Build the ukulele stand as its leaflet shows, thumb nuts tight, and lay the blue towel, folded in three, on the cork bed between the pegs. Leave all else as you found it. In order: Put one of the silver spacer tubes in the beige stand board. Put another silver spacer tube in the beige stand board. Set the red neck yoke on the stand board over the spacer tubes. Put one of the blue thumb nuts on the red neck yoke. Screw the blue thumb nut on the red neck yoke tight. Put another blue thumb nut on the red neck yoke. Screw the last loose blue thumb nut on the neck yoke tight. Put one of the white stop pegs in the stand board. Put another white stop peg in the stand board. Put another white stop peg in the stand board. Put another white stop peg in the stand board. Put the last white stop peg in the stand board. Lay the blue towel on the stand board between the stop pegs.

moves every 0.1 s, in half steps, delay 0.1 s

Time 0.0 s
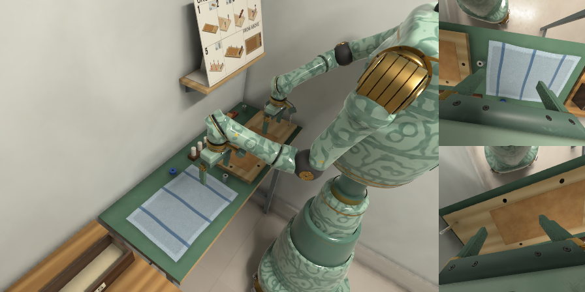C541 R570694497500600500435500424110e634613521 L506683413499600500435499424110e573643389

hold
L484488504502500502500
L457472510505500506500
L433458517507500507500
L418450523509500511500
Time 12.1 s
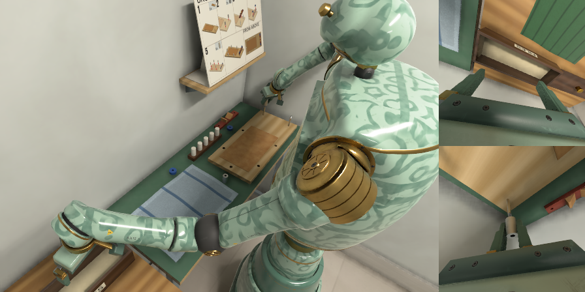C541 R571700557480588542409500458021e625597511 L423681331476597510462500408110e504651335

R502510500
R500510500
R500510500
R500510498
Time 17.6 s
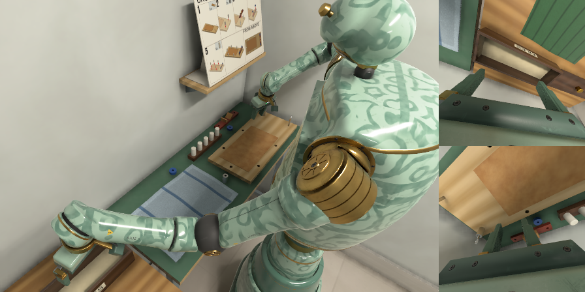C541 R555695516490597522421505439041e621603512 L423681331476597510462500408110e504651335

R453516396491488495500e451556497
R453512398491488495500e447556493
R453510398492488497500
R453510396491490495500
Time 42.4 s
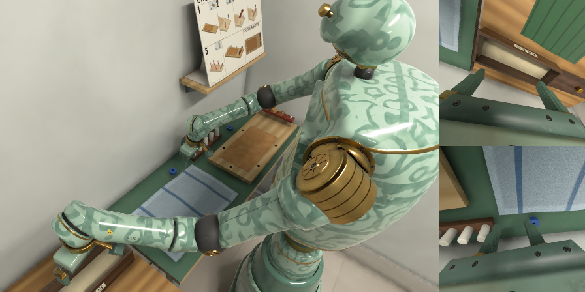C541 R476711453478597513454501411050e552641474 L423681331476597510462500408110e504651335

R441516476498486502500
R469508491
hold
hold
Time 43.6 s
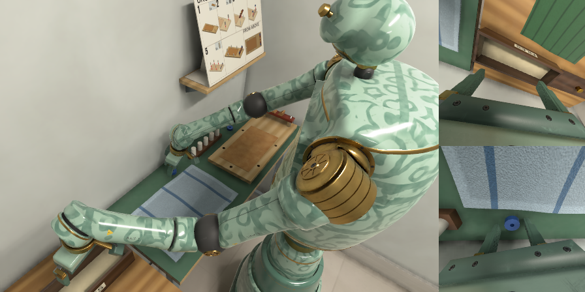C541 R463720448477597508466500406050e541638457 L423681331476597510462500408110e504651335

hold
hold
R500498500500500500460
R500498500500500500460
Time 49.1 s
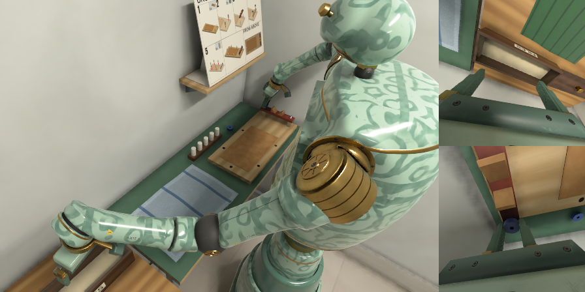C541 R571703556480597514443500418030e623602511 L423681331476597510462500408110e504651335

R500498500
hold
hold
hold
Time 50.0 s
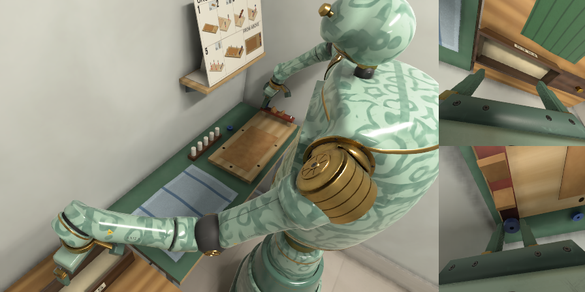C541 R571703556481597514443500418040e622602511 L423681331476597510462500408110e504651335

R500500498490486485500
R500502498488482479500
R502502500488482477500
R502500498488486481500
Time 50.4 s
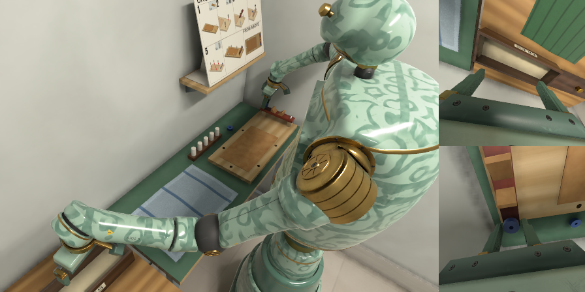C541 R571703555487599508448500414040e620605512 L423681331476597510462500408110e504651335

R502498498490490485500
R502498500495494492500
R502500500500504496460
R500500500500542500500
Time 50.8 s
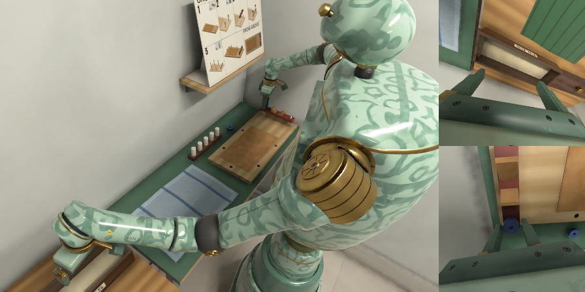C541 R571703555499600500457499410040e615609512 L423681331476597510462500408110e504651335

R500500500500582500500
R500500500500600500500
R500500498500602500500
R500500498500604500500
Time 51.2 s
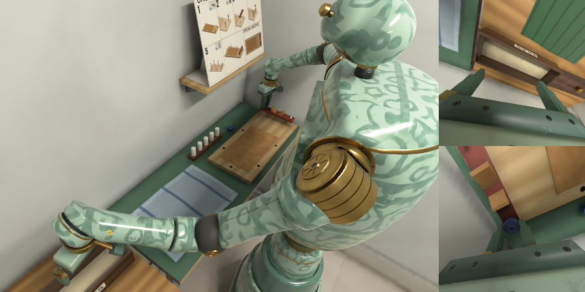C541 R572703555500600500420500441031e615609512 L423681331476597510462500408110e504651335

R498500498500604500500
R498500498500602500500
R498500498500604500500
R498500498500606500500
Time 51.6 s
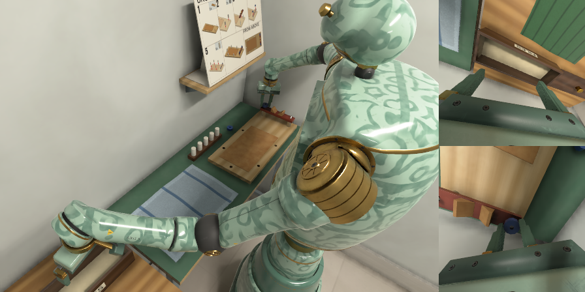C541 R572703556500600500400500503031e615609512 L423681331476597510462500408110e504651335

R498500498500604500500
R498500498500604500500
R498500498500604500500
R496500498500602500500
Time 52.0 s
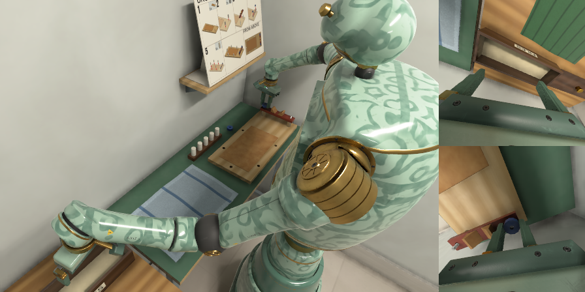C541 R572703555500600500438500578031e615609512 L423681331476597510462500408110e504651335

R496500498500596500500
R496500500500560500500
R496500500500516500510
R496500500500458502500
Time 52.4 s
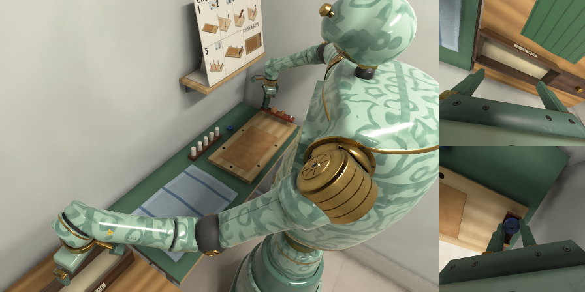C541 R572703555500600500496500600031e614609512 L423681331476597510462500408110e504651335

R496500500500412502500e496496502
R502500500500388500500
R502498500500386500500
R502500498500388500500
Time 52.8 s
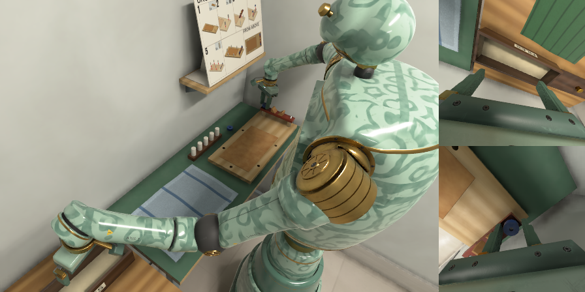C541 R571703555499600500447500585041e614608512 L423681331476597510462500408110e504651335

R500500500500388500500
R500498500500388500500
R500498500500388500500
R502500500500386500500
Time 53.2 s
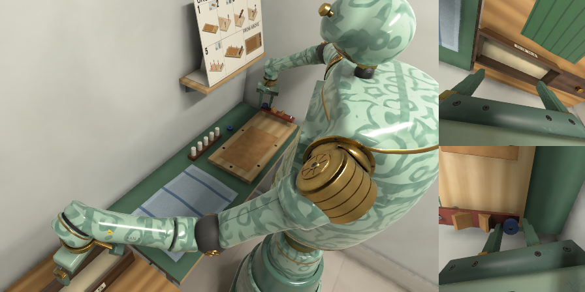C541 R571703555499600500402500518041e614609512 L423681331476597510462500408110e504651335

R500500500500386500500
R500500500500388500500
R500498498500388500500
R500498498500386500500
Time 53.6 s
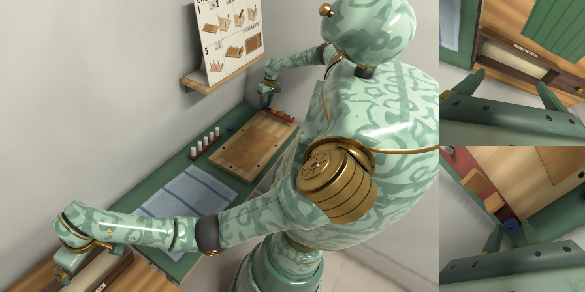C541 R571704555500600500415499447041e615610512 L423681331476597510462500408110e504651335

R502500500500388500500
R500500500500388500500
R502500500500394500500
R500498500502434500500
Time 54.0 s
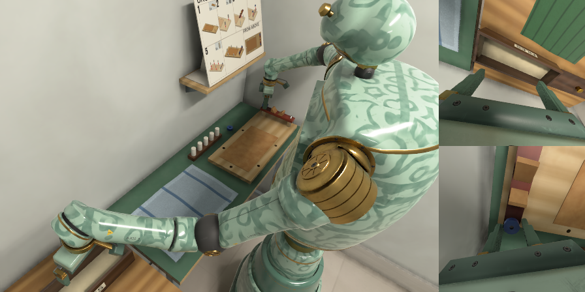C541 R571704555500600499493499400041e615611512 L423681331476597510462500408110e504651335

R500498500502476500500
hold
hold
R502500500500548500460
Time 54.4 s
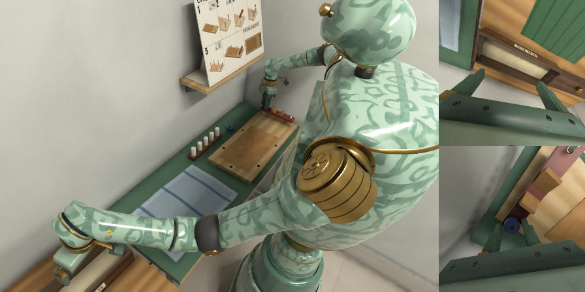C541 R571703555500600500523500403041e615611511 L423681331476597510462500408110e504651335

R502500500500594500500e496492502
R500498500500612502500
R500498500500612500500
R500498500500614500500
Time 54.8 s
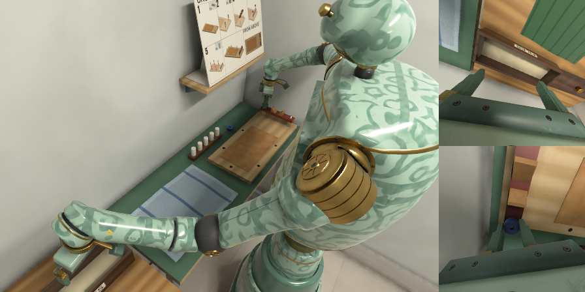C541 R571704555500600500470500405031e615610512 L423681331476597510462500408110e504651335

R500498498500614500500
R500498498500616502500
R500498498500614502500
R500498498500614500500
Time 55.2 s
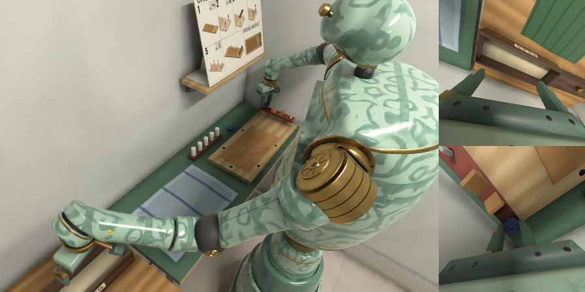C541 R572704556500600500409500459031e615609512 L423681331476597510462500408110e504651335

R498498498500614500500
R498498498500612500500
R498498498500612500500
R498498498500612500500
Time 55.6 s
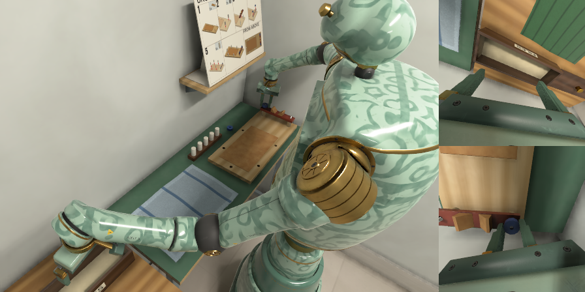C541 R572704556500600500409500541031e614609512 L423681331476597510462500408110e504651335

R498498498500616500500
R496498498500614500500
R496498498500606500500
R496498498500566502500
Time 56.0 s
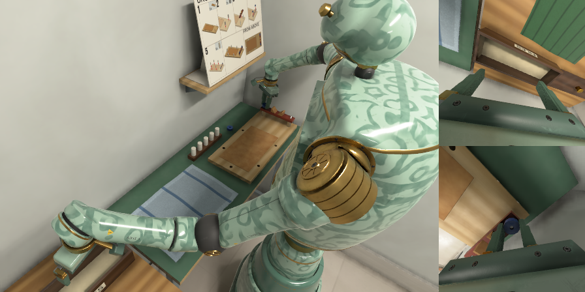C541 R572704555500600500470500595031e614609512 L423681331476597510462500408110e504651335

R496498500500518502510
R496498500500456500500
R496498500500410500500e494498503
R500500500500390500500
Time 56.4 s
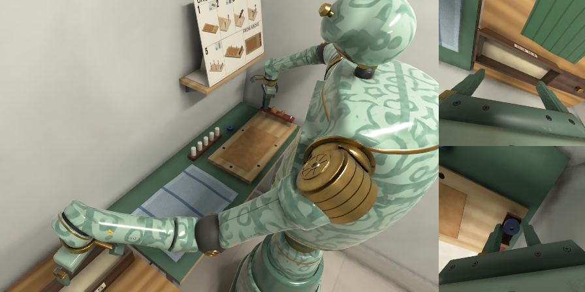C541 R571704555500600500485500599041e614609512 L423681331476597510462500408110e504651335

R500498500500388502500
R502500498500388500500
R502500500500386500500
R500500500500384500500
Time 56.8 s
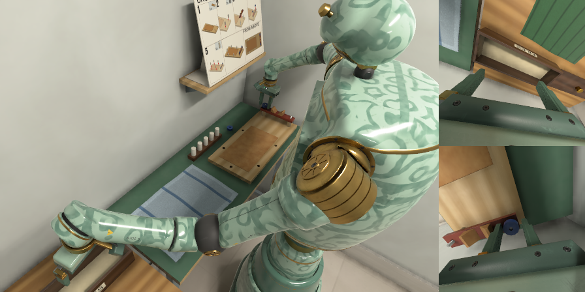C541 R571704555500600500424500565041e614609512 L423681331476597510462500408110e504651335

R500500500500386500500
R500498498500388500500
R502498500500388500500
R502498500500388500500
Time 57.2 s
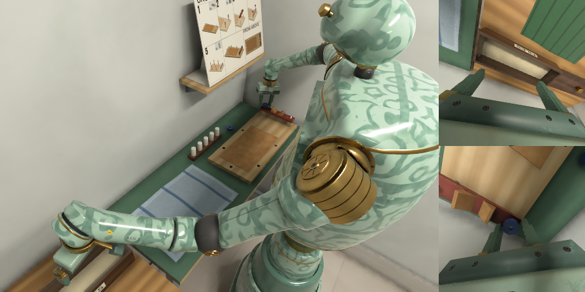C541 R571704555500600500401500486041e615609512 L423681331476597510462500408110e504651335

R500500500500386500500
R500500500500386500500
R500500500500388500500
R500498500500388500500
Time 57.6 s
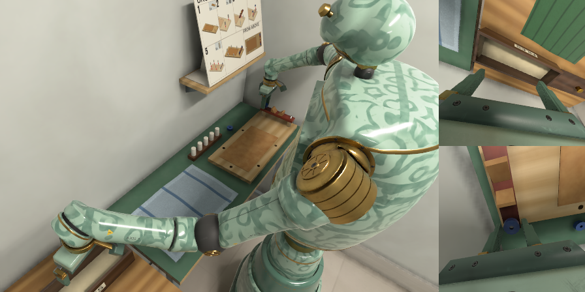C541 R571704555499600500453499412041e615610512 L423681331476597510462500408110e504651335

R502498498500396500500
R502500500500434500500e496494502
R500500500502474500500
hold
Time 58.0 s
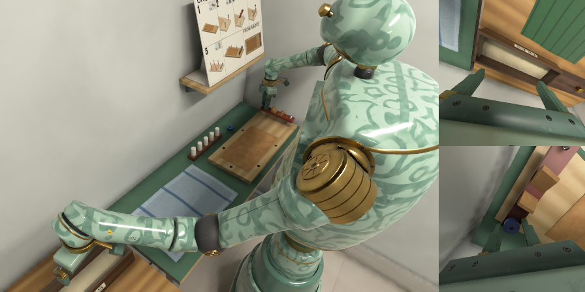C541 R571704555500600499521499402041e615610512 L423681331476597510462500408110e504651335

hold
R502498500500548500460
R500498500500594500500
R500500500500612500500
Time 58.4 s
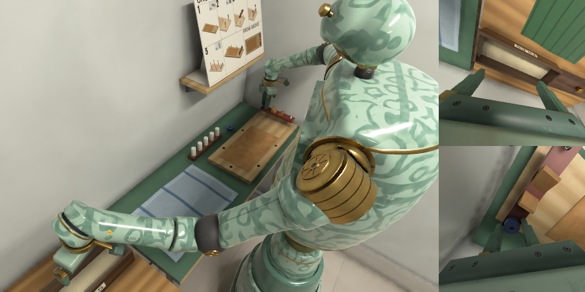C541 R571704555500600500510500400031e615610512 L423681331476597510462500408110e504651335

R500500500500614500500
R500500500500614500500
R500500498500614502500
R500500498500614502500
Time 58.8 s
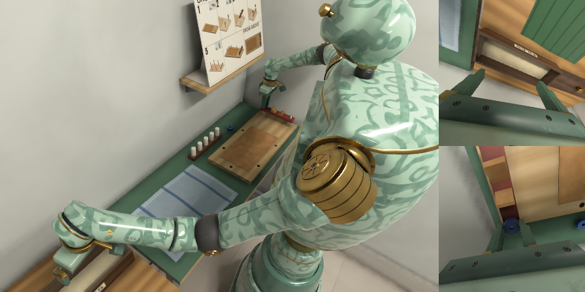C541 R571704556500600500433500425031e614610512 L423681331476597510462500408110e504651335

R500500498500612500500
R500500498498612500500
R498500498500614502500
R498500498500614500500
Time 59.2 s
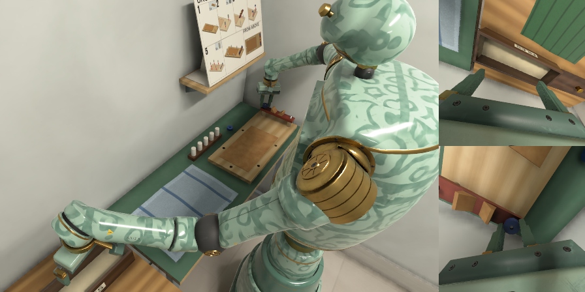C541 R572704556500600500400500499031e614609512 L423681331476597510462500408110e504651335

R498500498500612500500
R498500498500614502500
R498500498500608502500
R496500498500582502500
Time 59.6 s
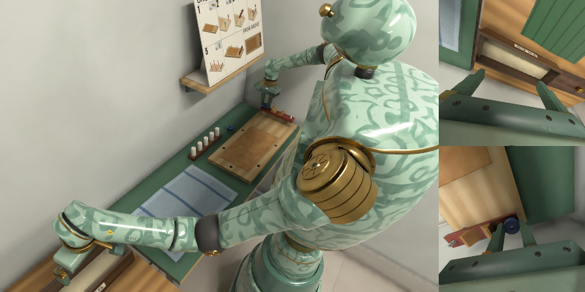C541 R572704556500600500433500574031e614609512 L423681331476597510462500408110e504651335

R496500498500554502500
R496500498500542502500
R496500498500538502500
R496500500500536502500
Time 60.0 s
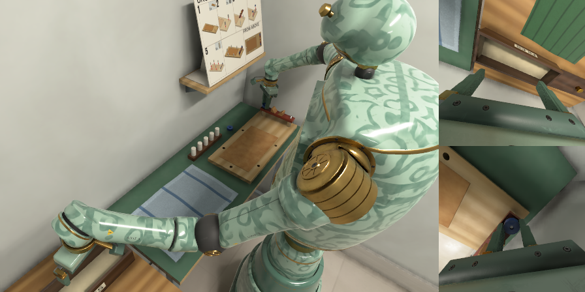C541 R572704555500600500475500597031e614609512 L423681331476597510462500408110e504651335

R496500500500534502500
R496500500500522500500
R496500500500500500510
R496500500500454502509
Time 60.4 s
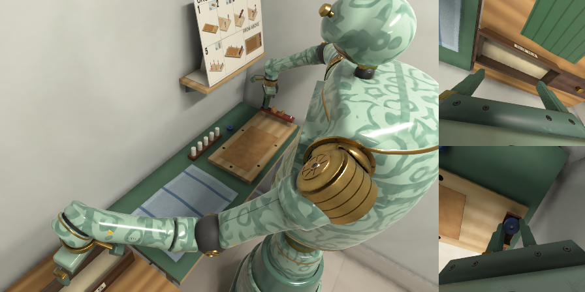C541 R572704555500600500498500600031e614609512 L423681331476597510462500408110e504651335

R498500500500412502500
R502498500500392500500e496496502
R502498500500386500500
R500498500500386500500
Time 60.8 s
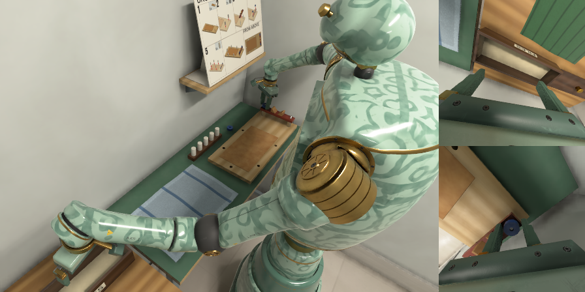C541 R571704555500600499457500590040e614609512 L423681331476597510462500408110e504651335

R500500500500386500500
R500500498500386500500
R502498500500388500500
R502498500500386500500
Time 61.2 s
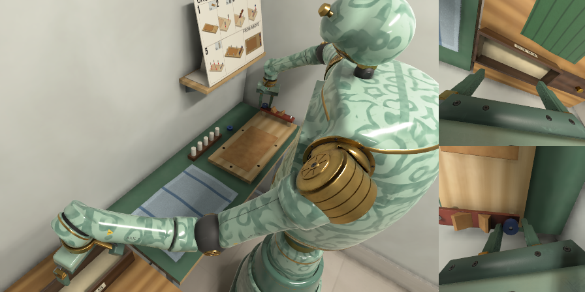C541 R571704555500600500402500518040e614609512 L423681331476597510462500408110e504651335

R500498500500386500500
R500500500500386500500
R500500500500388500500
R500500500500386500500
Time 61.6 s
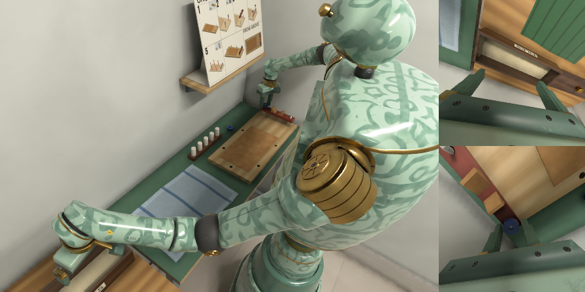C541 R571704555500600500421500439040e615610512 L423681331476597510462500408110e504651335

R502500498500386500500
R502498500500386500500
R502498500500394500500
R500500500500434500500
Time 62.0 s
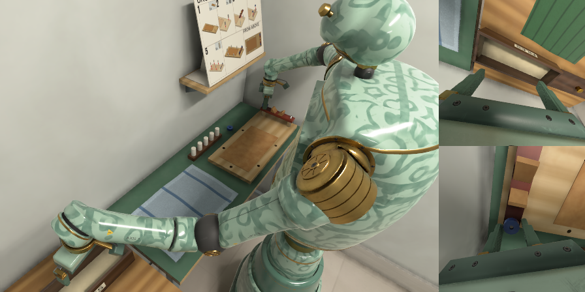C541 R571704555500600500483500402040e615611512 L423681331476597510462500408110e504651335

R500500500500476500500
hold
hold
R500498500500548500460
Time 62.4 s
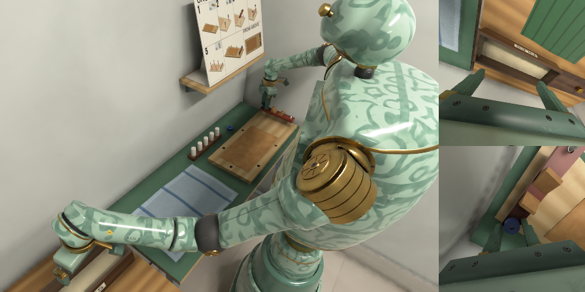C541 R571704555500600500523500403040e615611511 L423681331476597510462500408110e504651335

R500498500500594500500
R500500500500610500500e496490502
R500500500500612500500
R500500500500612500500
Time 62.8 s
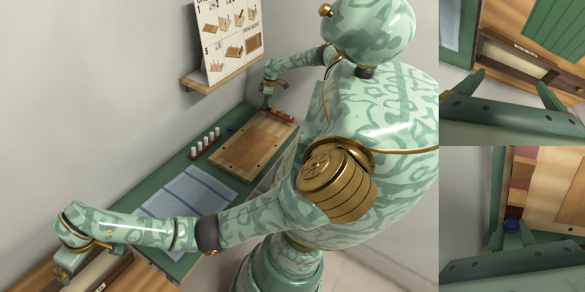C541 R571704555500600499469499405031e615610512 L423681331476597510462500408110e504651335

R500500498500616500500
R500500498500612500500
R500500498500614500500
R500500498500614500500
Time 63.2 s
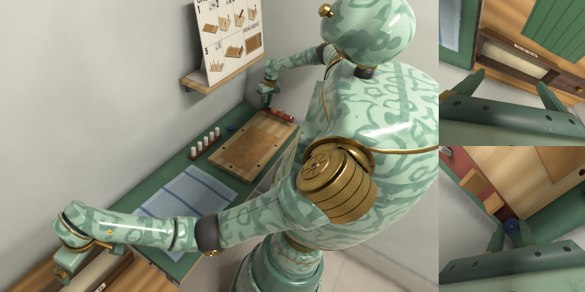C541 R572704556499600500409499459031e614609512 L423681331476597510462500408110e504651335

R500500498500612500500
R498500496500612500500
R498500496500612500500
R498500498500612500500
